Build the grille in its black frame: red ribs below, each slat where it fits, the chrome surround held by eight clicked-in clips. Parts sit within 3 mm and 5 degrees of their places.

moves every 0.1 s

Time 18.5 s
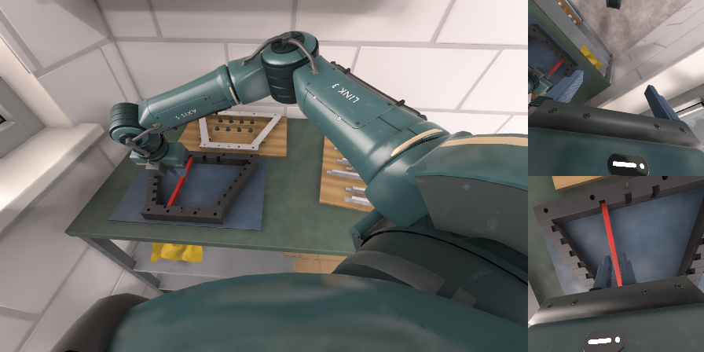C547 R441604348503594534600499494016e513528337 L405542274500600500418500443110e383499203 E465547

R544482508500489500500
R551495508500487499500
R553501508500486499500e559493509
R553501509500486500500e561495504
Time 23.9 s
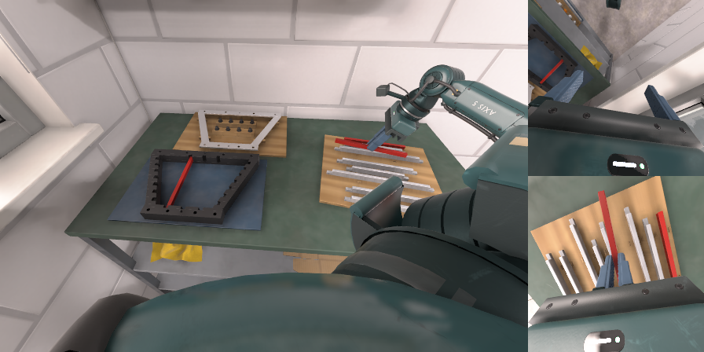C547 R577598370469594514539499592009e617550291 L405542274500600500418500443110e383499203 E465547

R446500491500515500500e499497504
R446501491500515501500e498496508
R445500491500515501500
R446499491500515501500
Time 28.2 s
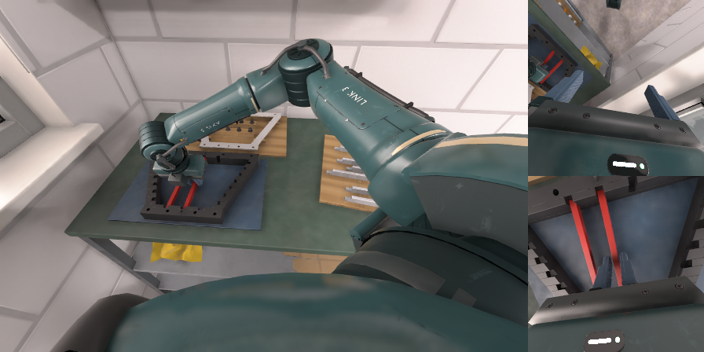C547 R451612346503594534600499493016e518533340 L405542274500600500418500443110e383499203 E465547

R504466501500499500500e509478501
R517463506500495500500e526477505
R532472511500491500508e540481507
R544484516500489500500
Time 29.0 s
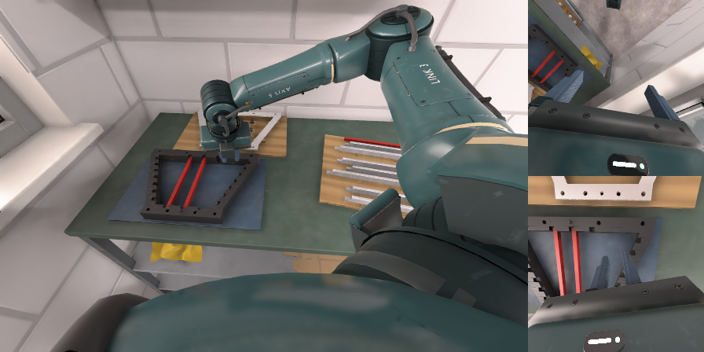C547 R477597355494594533598500517024e555523342 L405541274500600500418500443110e383499203 E465547

R552501518500486499500e561505486
R552502517500486499500e559507481
R552501517500486500500e557512476
R553502517500486500500e555514471
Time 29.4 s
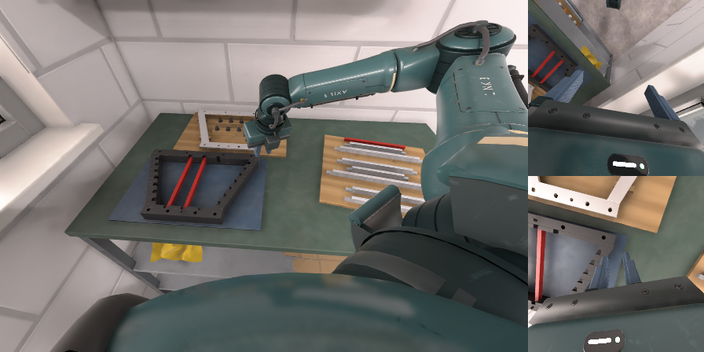C547 R502598364487594531592500540024e581528334 L405542274500600500418500443110e383499203 E465547

R553501517500486499500
R552501517500486499500
R552501517500485499500
R553501517500485499500
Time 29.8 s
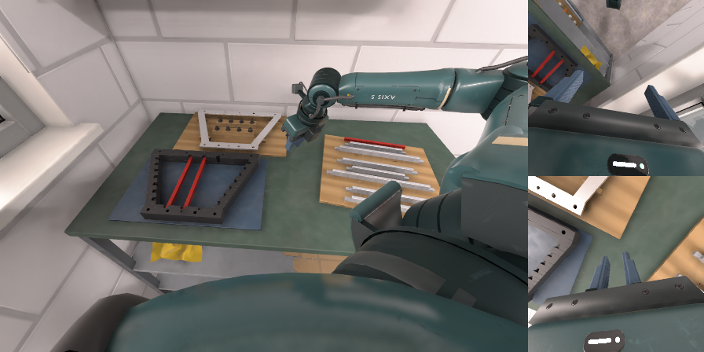C547 R524598371480594528581500558024e600535321 L405541274500600500418500443110e383499203 E465547

R553501516500486500500
R552501516500486500500
R552501516500485499500
R552501517500485499500
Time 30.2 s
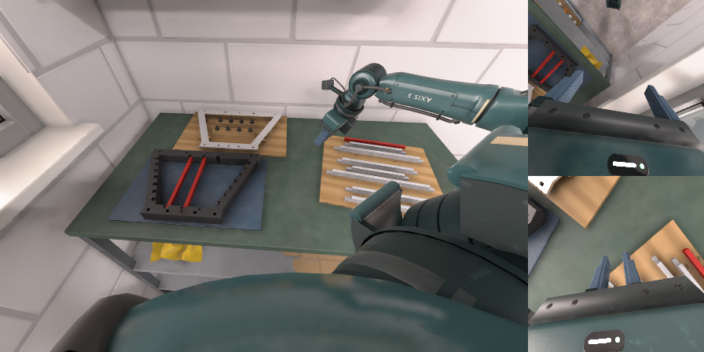C547 R543598377475594524569500572024e609540309 L405541274500600500418500443110e383499203 E465547

R552501516500485500500
R552501516500486500500e504507491
R552501516500486499500
R551501516500485499500
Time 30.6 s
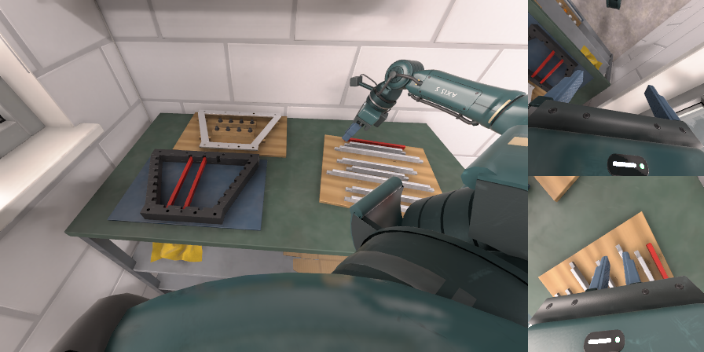C547 R568599386470594518551500586024e611543306 L405542274500600500418500443110e383499203 E465547

R552501516500485500500
R551500516501486500500
R549501515501486499500
R540501512500489499500
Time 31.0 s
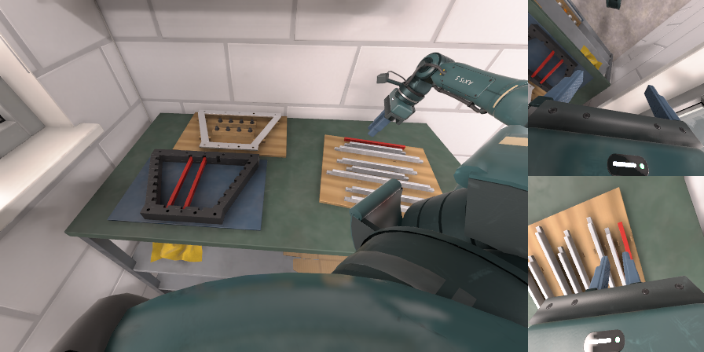C547 R590599392467594511531500595024e607540312 L405542274500600500418500443110e383499203 E465547

R529500510500492500500
R515500506
R505501502501498499500
hold
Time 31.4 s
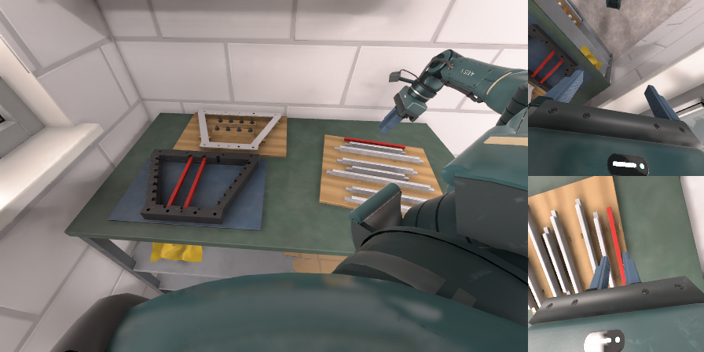C547 R598599395466594509524499597024e603537317 L405542274500600500418500443110e383499203 E465547

R500500500
R500501500500501500493
R501510501
R501520502499500499500
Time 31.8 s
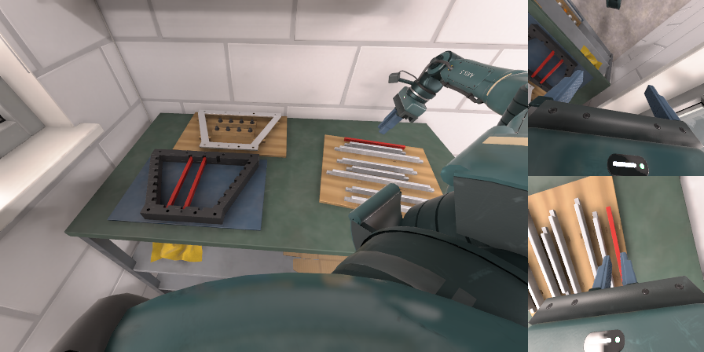C547 R598601395466594509524499597017e603537317 L405542274500600500418500443110e383499203 E465547

R500524502
R499523501
R500521500
R501518500
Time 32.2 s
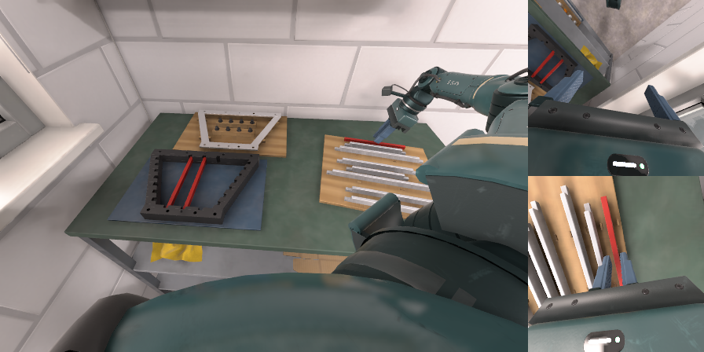C547 R598609395467594508524500597017e600538320 L405542274500600500418500443110e383499203 E465547

R500511500
hold
R500500500
hold
R500500500500500500483
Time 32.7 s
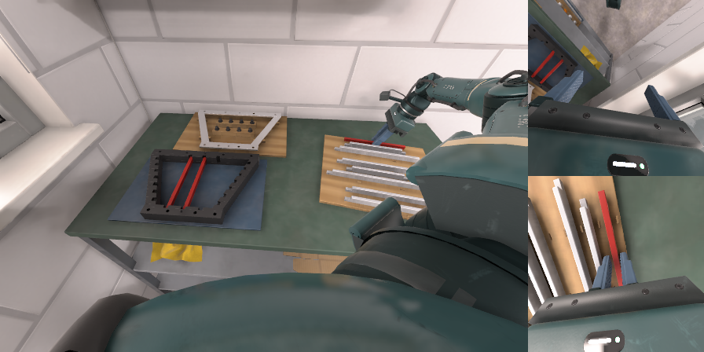C547 R598613395467594509524500597017e599538321 L405542274500600500418500443110e383499203 E465547

R500500500
hold
hold
hold
hold
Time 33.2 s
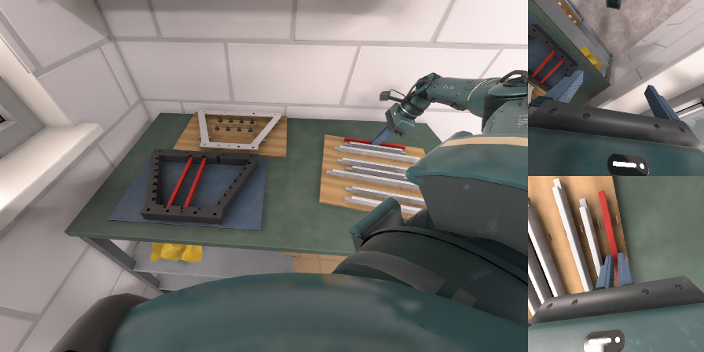C547 R598613395467594509524500597009e599538321 L405542274500600500418500443110e383499203 E465547

R500483500
R497466498500501500500
R483463493500505500500
R468471488499510500500
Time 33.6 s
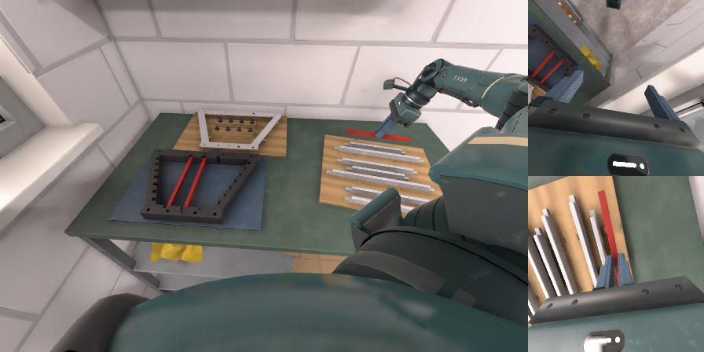C547 R595603394468594510527499596009e604538316 L405542274500600500418500443110e383499203 E465547

R457483485500513500500
R451494483500514500500
R448499483500515501500
R447500482500515501500
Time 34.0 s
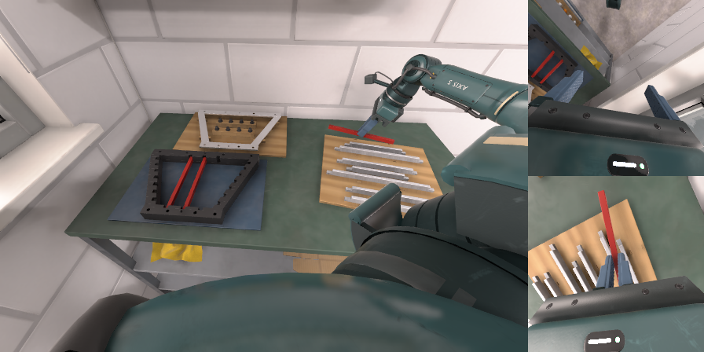C547 R575598387471594516546499589009e611541306 L405542274500600500418500443110e383499203 E465547

R448500482500515501500
R448500482500516501500
R448500482499516500500
R447501482499515500500
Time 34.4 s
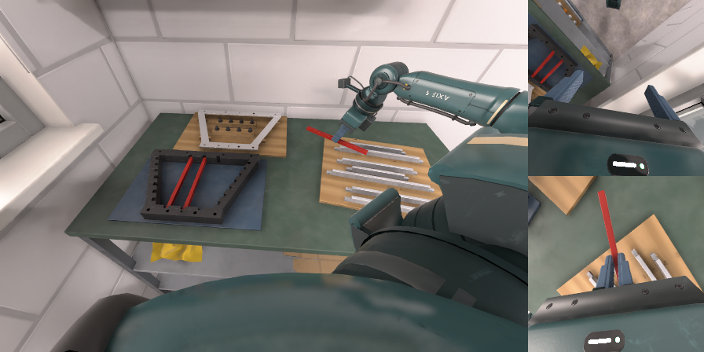C547 R553598379475594522565499576009e611540307 L405542274500600500418500443110e383499203 E465547

R447500482500515501500
R448500481500516501500
R448499482500516501500
R448500482500516500500
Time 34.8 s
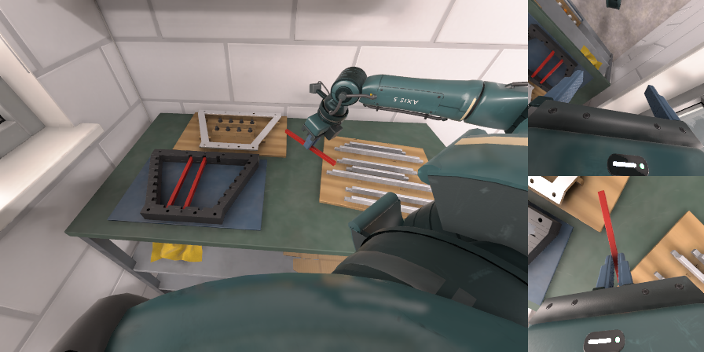C547 R534598372480594527579499562009e604537316 L405542274500600500418500443110e383499203 E465547

R448500482500515500500
R448500481500515501500e462488534
R448499481500516501500e457486534
R448499481500516501500e449489533
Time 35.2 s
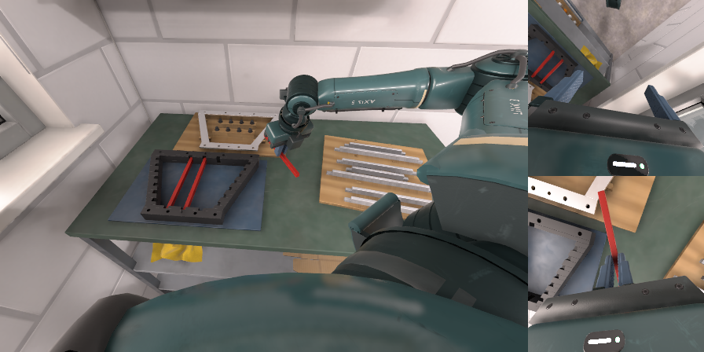C547 R509599363487594531592499540009e588533331 L405542274500600500418500443110e383499203 E465547

R449500481500515501500e446491529
R449500481500515501500
R449500480500516500500
R448500480500516500500
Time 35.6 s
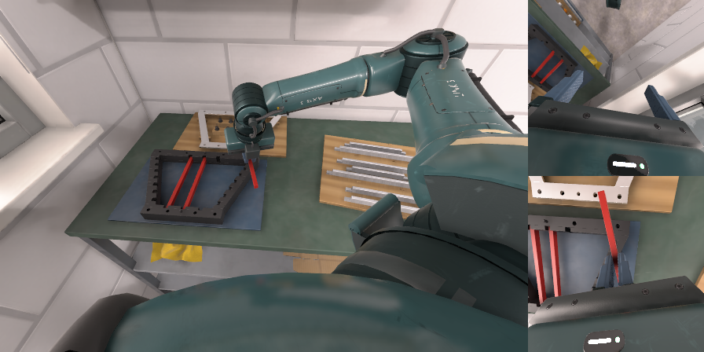C547 R487599355494594533598499518009e563530342 L405542274500600500418500443110e383499203 E465547

R448500481500515501500e435497509
R450502481499514501500e437497503
R458510484500512501500e446504499
R469518487500509501500
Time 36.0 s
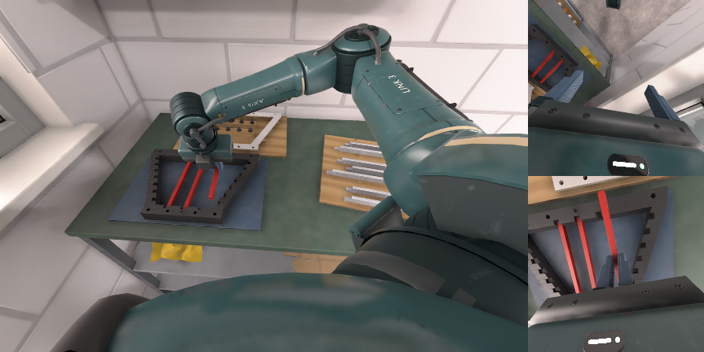C547 R468599348501594533600499500009e537530344 L405542274500600500418500443110e383499203 E465547

R484514493500505501500
hold
hold
hold
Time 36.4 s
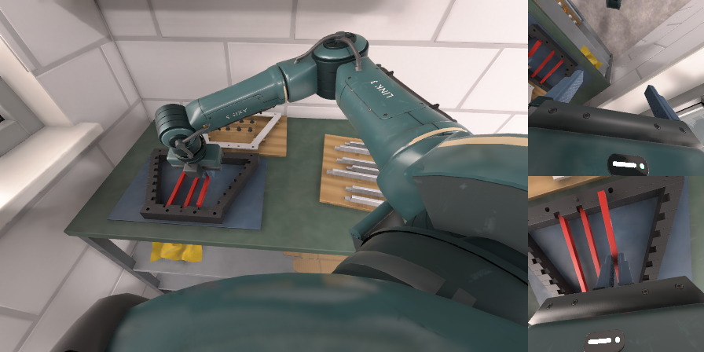C547 R463603345502594534600500493009e532531343 L405541274500600500418500443110e383499203 E465547

R500506501500500499500
R500511501
R500513501
R500513500
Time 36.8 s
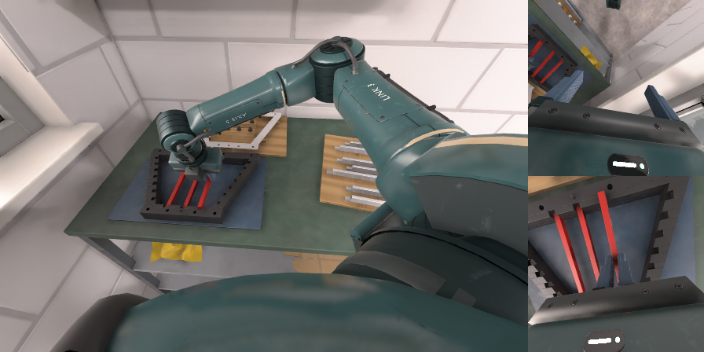C547 R462606346503594533600499493009e531533343 L405541274500600500418500443110e383499203 E465547

R500515500
R500516500
R501512500
hold
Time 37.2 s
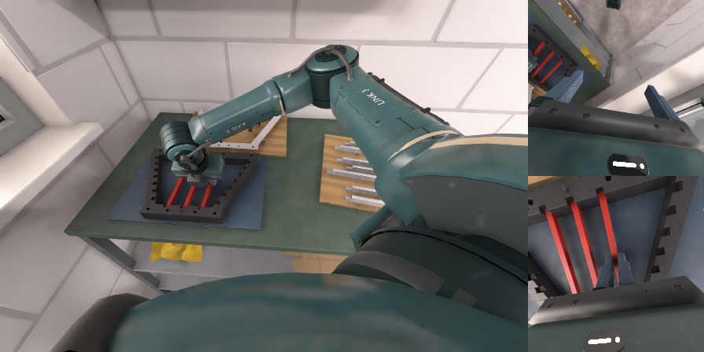C547 R462611346503594535600499493009e530536343 L405541274500600500418500443110e383499203 E465547

hold
R501503500498500500510
R501503500498500500507
hold
hold
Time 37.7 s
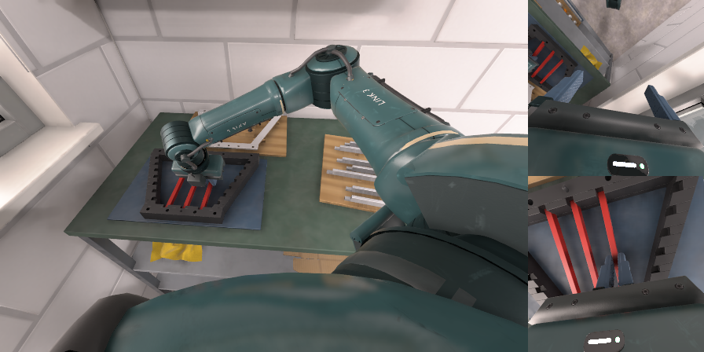C547 R462611346503594534600500493009e530536343 L405541274500600500418500443110e383499203 E465547

hold
hold
hold
R500500500500500500500
hold
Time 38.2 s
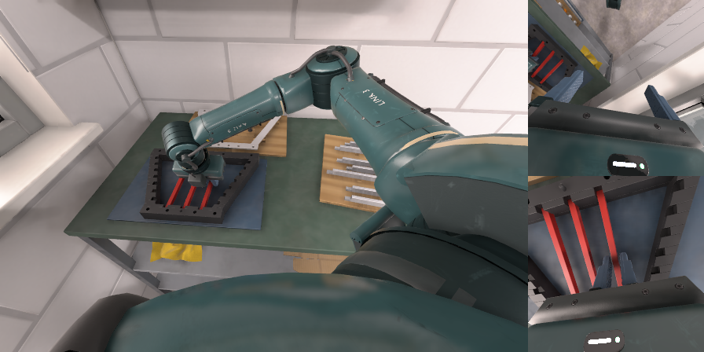C547 R463612346503594534600500493016e531536343 L405541274500600500418500443110e383499203 E465547

hold
R500483500
R503467499500499500500
R516463500500495500500
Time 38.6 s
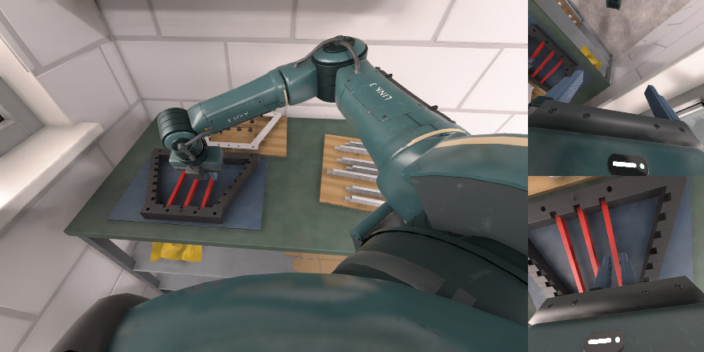C547 R464603345502594534600500495016e532533343 L405541274500600500418500443110e383499203 E465547

R531470500500490500508
R543483501500486500500
R549496501500483499500e560495497
R553502501500482499500e565499491
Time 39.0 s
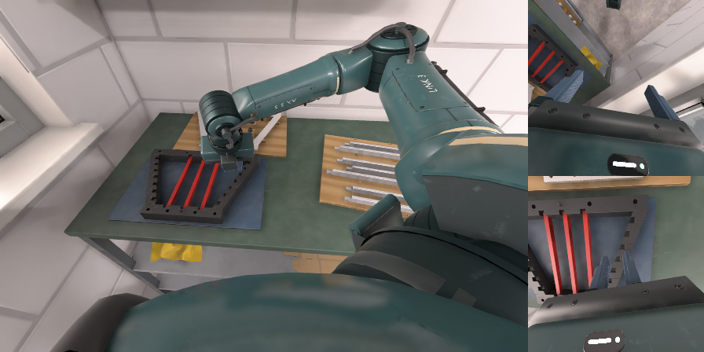C547 R480597346496594534599500513024e553529343 L405541274500600500418500443110e383499203 E465547

R553502500500482499500e568503485
R553502500500482499500e568508477
R553502500500482499500e569510469
R553502500500482499500e569513461
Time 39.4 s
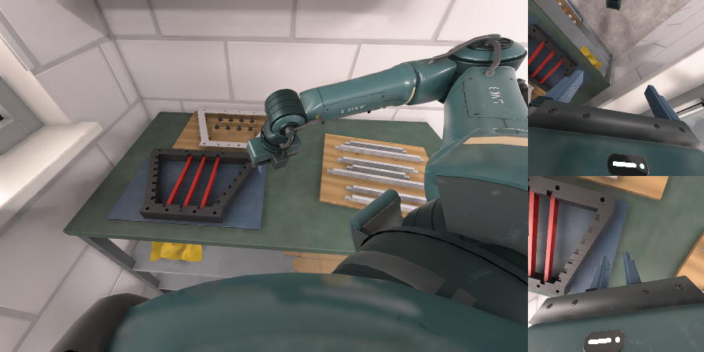C547 R505597346486594531591500542024e583531334 L405541274500600500418500443110e383499203 E465547

R554501500500483499500
R555503499499483499500
R554503498499482499500
R553502497500481500500
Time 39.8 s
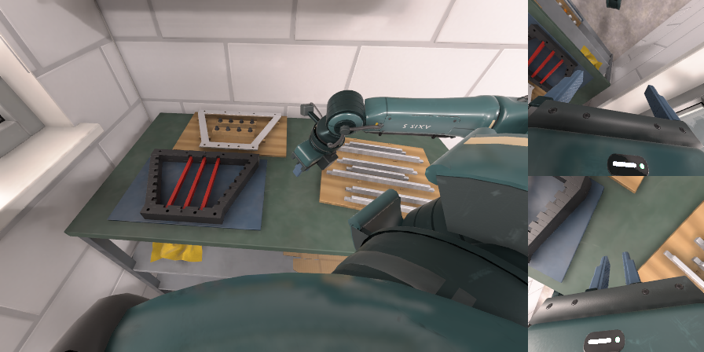C547 R527599345478594526577500564024e608539311 L405542274500600500418500443110e383499203 E465547

R554502495500482500500
R554502493500482499500
R554502492500481499500e516513440
R553501490499481499500e510512446
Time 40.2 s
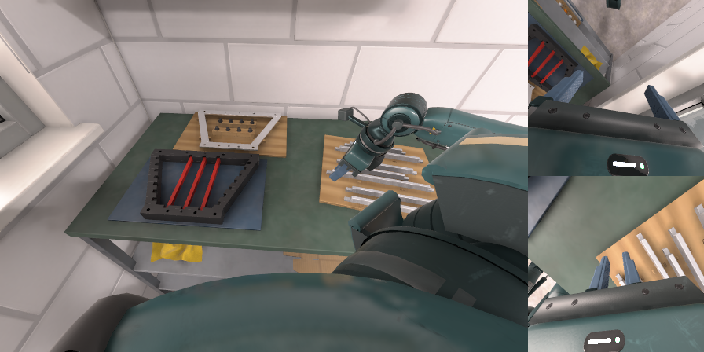C547 R547599343473594521560500580024e620546283 L405542274500600500418500443110e383499203 E465547

R552501487499482499500e506509450
R552501485500482499500e502505456
R551501484500482500500e500501461
R546501484500483500500e498501470
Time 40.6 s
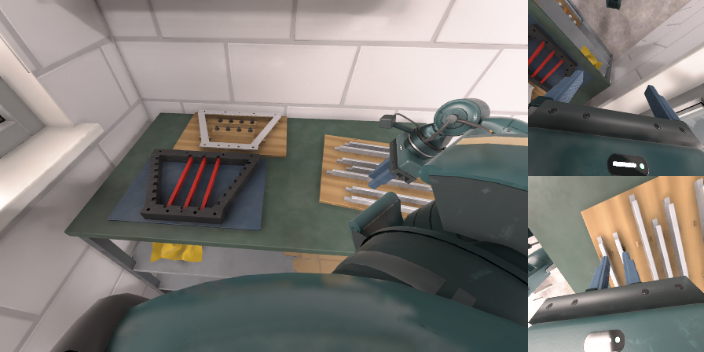C547 R572599336468594512534500594024e621548263 L405542274500600500418500443110e383499203 E465547

R538500486500486500500e498500477
R522500492500492499500e499501487
R508500497500497499500
hold
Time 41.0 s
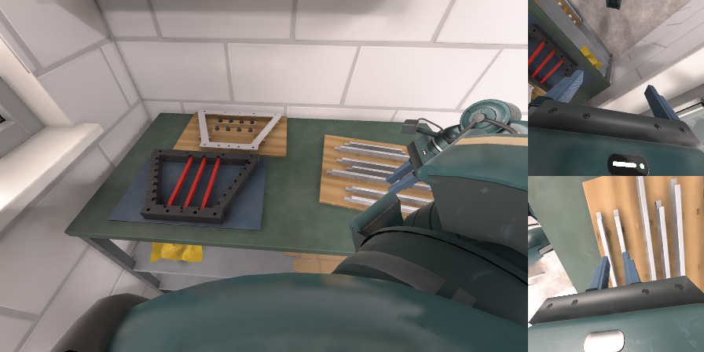C547 R580599333467594509524499597024e620549257 L405542274500600500418500443110e383499203 E465547

hold
R508507502500500500493
R517514504
R520519504
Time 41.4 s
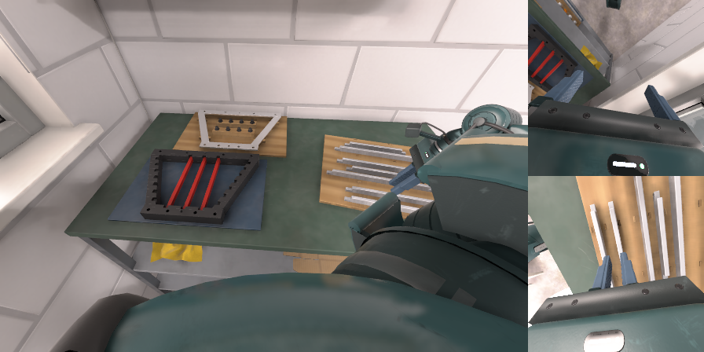C547 R585603334467594509524499597017e620549257 L405542274500600500418500443110e383499203 E465547

R517522504
R510522503e499506502
R503519501e499507501
R500511500
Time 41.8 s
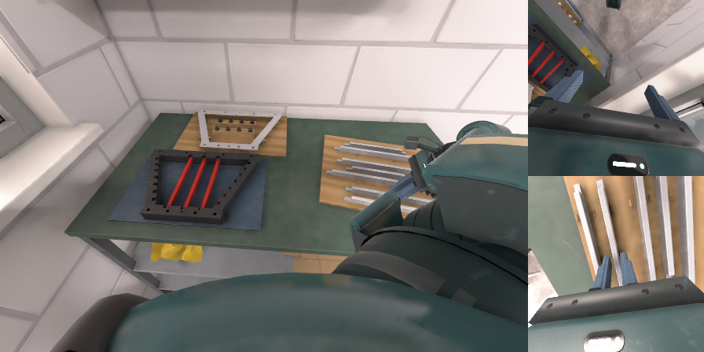C547 R588611335467594509524499597017e620551257 L405542274500600500418500443110e383499203 E465547

hold
hold
hold
R500500500500500500483
hold
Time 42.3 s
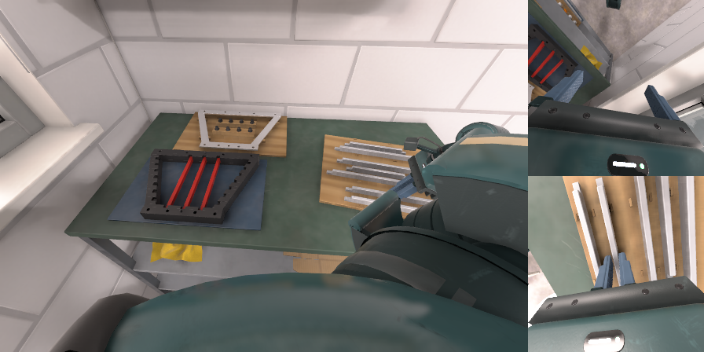C547 R588612335467594509524499597010e620551257 L405541274500600500418500443110e383499203 E465547

hold
hold
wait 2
R500484500
R497468501
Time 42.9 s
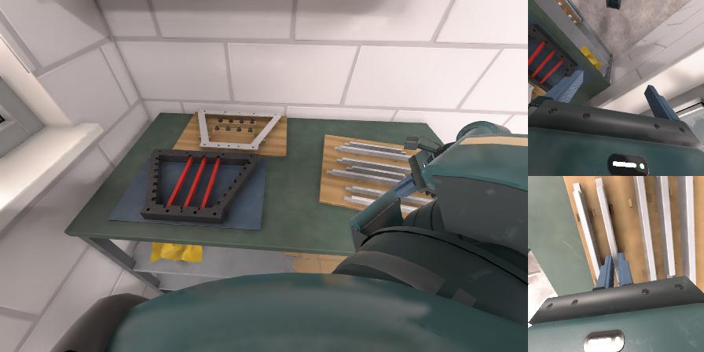C547 R588610335467594509524499597009e620550257 L405541274500600500418500443110e383499203 E465547

R485463505e502493508
R470469510500499500500e502496519
R458482514500498500500e502497529
R452493516500498500500e501495537
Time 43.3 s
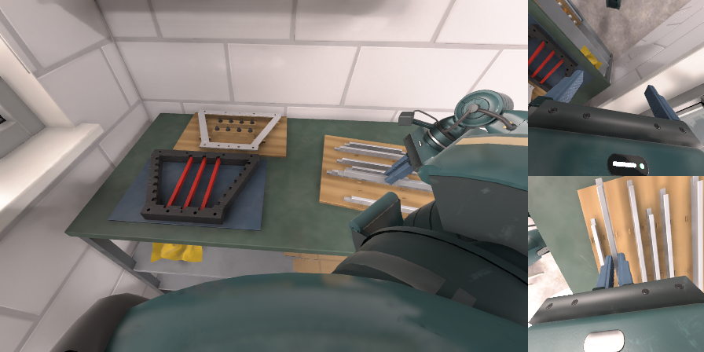C547 R579598338467594509523499597009e621548264 L405542274500600500418500443110e383499203 E465547

R449499515500498500500e500495539
R448500514500498501500e497494542
R448500513500498501500e494495544
R447499511500498500500e491494546
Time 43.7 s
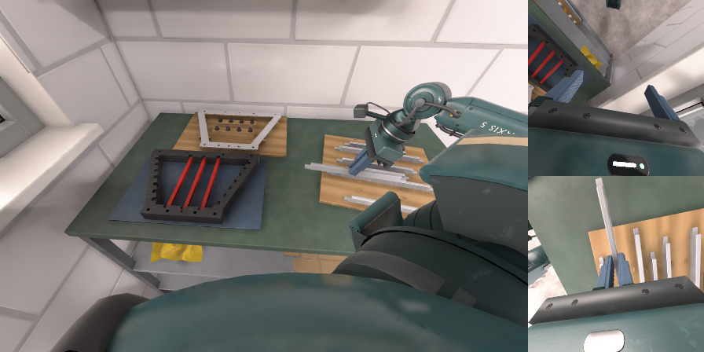C547 R558597344467594507520500598009e620545282 L405542274500600500418500443110e383499203 E465547

R447499510500498500500
R447499509
R447500507500498501500
R447500505
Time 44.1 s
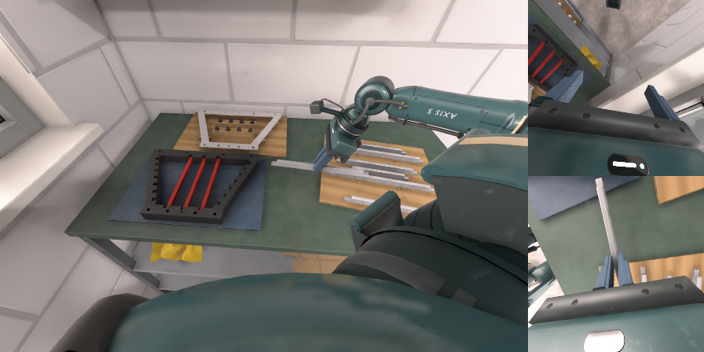C547 R535597348467594506518500598009e613541303 L405542274500600500418500443110e383499203 E465547

R447499504501498500500
R446499504501498500500
R446499504500498500500
R446499503500498501500
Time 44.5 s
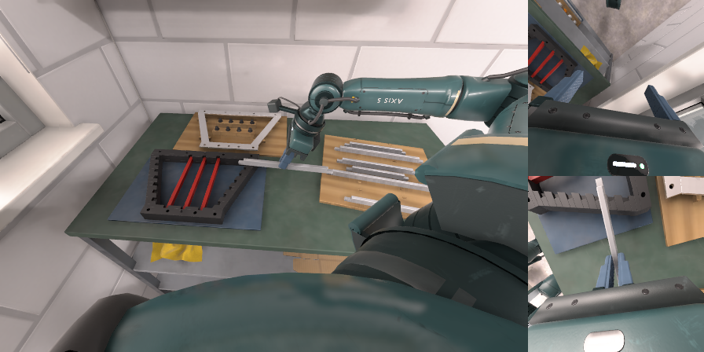C547 R510597350467594505515500599009e598536323 L405542274500600500418500443110e383499203 E465547

R447499503500498501500e457488534
R446499503500498501500
R446499504500498500500
R447500503500498500500
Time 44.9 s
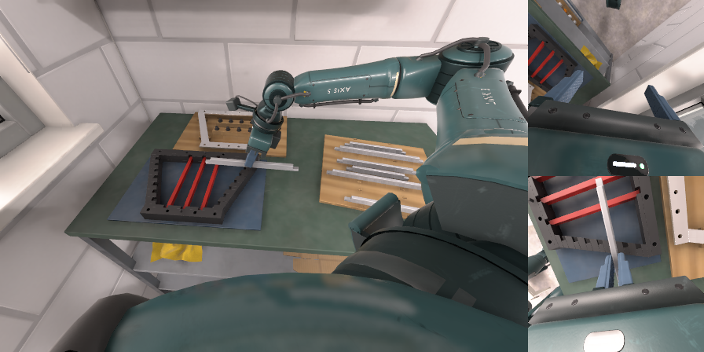C547 R487597351467594503512501599009e578531337 L405542274500600500418500443110e383499203 E465547

R447499503
R447499503501498501500
R446500503e447497511
R449502503500498500500e449498507
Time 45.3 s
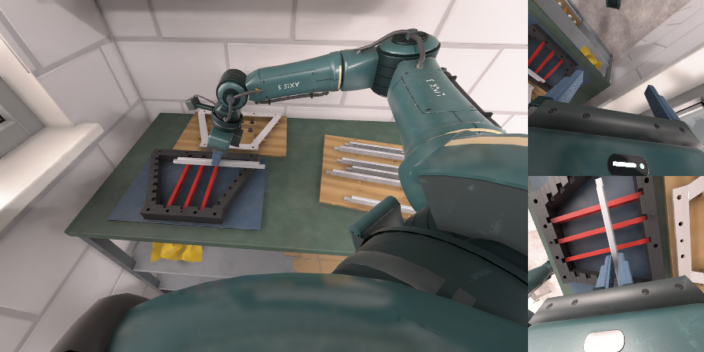C547 R464597352467594503509501600009e555530343 L405542274500600500418500443110e383499203 E465547

R458510503e456505504
R470518502500499501500e470508501
R484514501e485506500
R496505501
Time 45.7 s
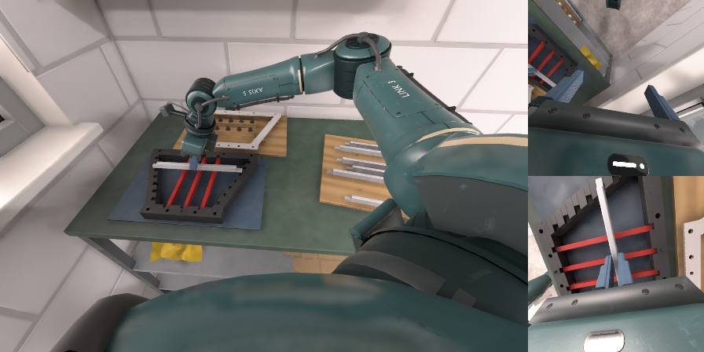C547 R450602353467594502507501600009e541532344 L405541274500600500418500443110e383499203 E465547

hold
hold
hold
hold
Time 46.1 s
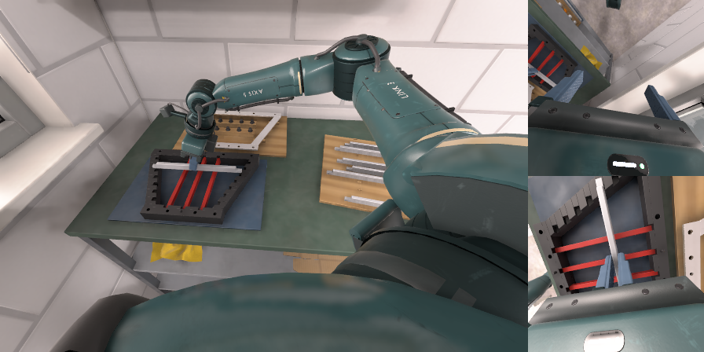C547 R450602353466594502507501600009e541532344 L405542274500600500418500443110e383499203 E465547

R499504500
R498509500
R499513500
R500512500
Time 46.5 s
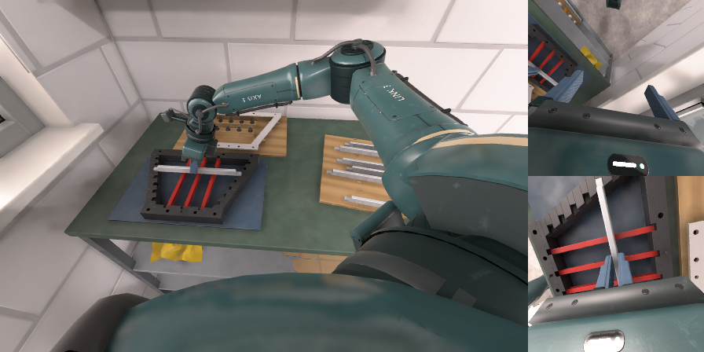C547 R450606353466594502508501600009e540534344 L405542274500600500418500443110e383499203 E465547

R500508499
hold
R500500500
hold
R500500500500500500510
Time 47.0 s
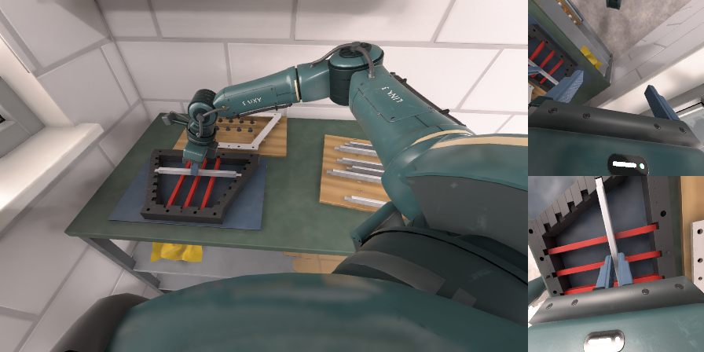C547 R450608353466594502507501600009e540535344 L405542274500600500418500443110e383499203 E465547

R500500500500500500507
hold
R500500500
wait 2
R503484500
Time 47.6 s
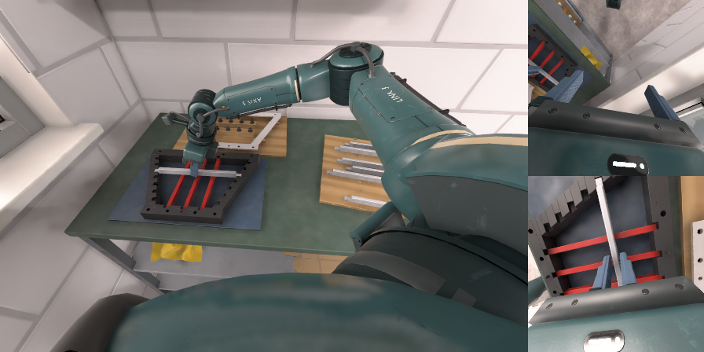C547 R450607353466594502507501600016e540535344 L405542274500600500418500443110e383499203 E465547

R508470499500500500508
R524472496500501500500
R541485493
R550494492500502500500
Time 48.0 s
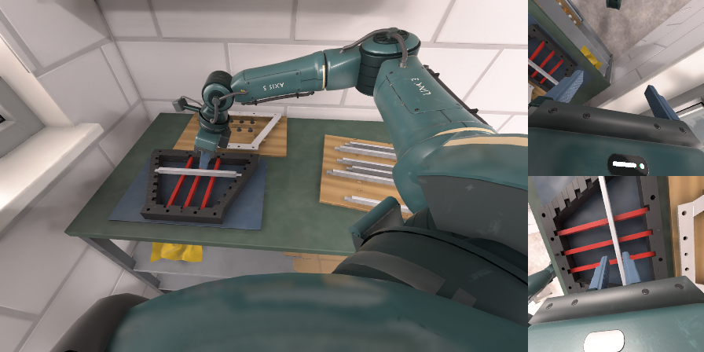C547 R459597351466594502508501600024e551530344 L405542274500600500418500443110e383499203 E465547

R552500492500502499500
R553502491500502499500
R553502491500502500500
R554502491500502500500e552503478
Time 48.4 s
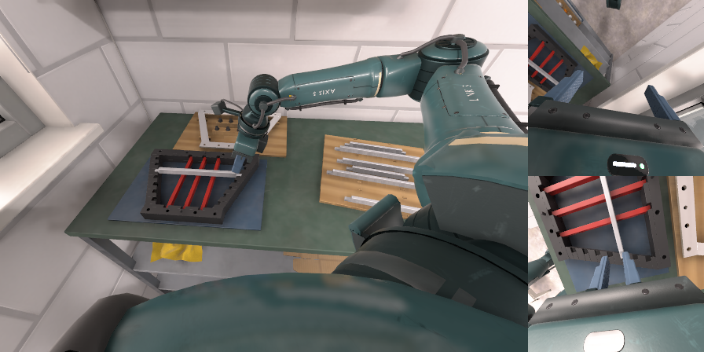C547 R484597347466594504512500599024e574531338 L405542274500600500418500443110e383499203 E465547

R553503491500502499500
R553502491500502499500
R553502491499502499500
R553502491499502500500
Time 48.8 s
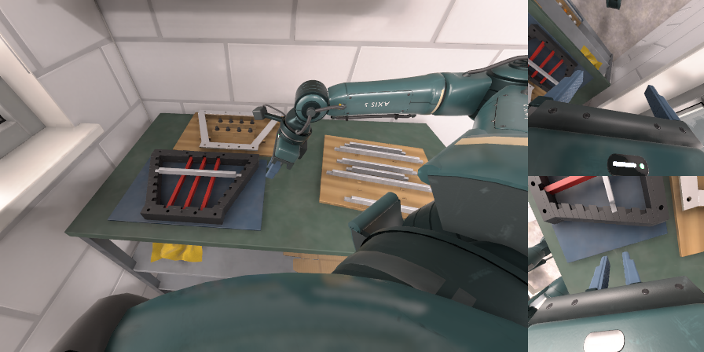C547 R507598343466594505515500599024e595535325 L405542274500600500418500443110e383499203 E465547

R553502491500502500500
R553502491500502499500
R553502491
R553502490499502499500e529516444
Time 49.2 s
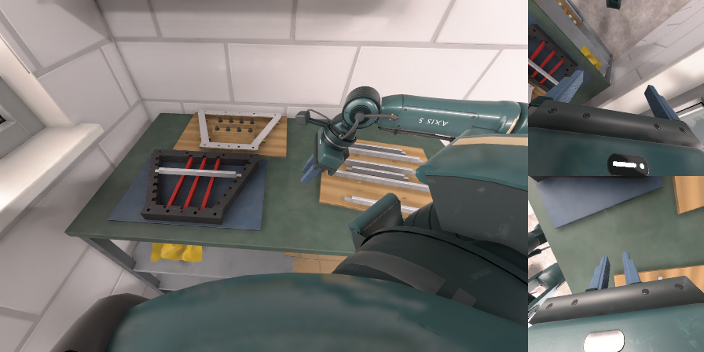C547 R529599339466594506517500598024e612540304 L405542274500600500418500443110e383499203 E465547

R553502489e523518442
R552502488500502500500e517514441
R552502487500502500500e512508442
R552501486500502500500e507507443
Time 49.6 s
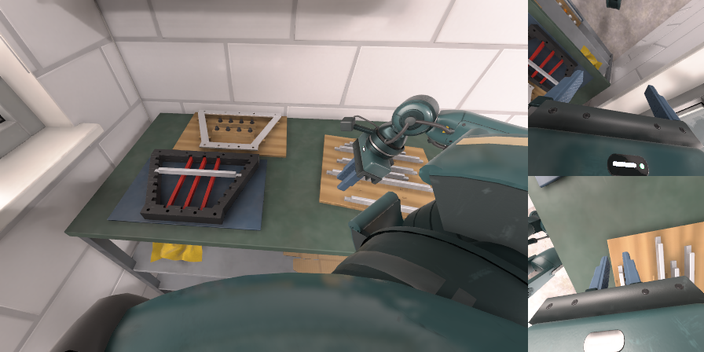C547 R552599334466594507520500598024e620546278 L405542274500600500418500443110e383499203 E465547

R551501485500502499500e503506445
R550501482500502499500e499502447
R549501481499502500500e496501452
R545500481499502500500e494501457
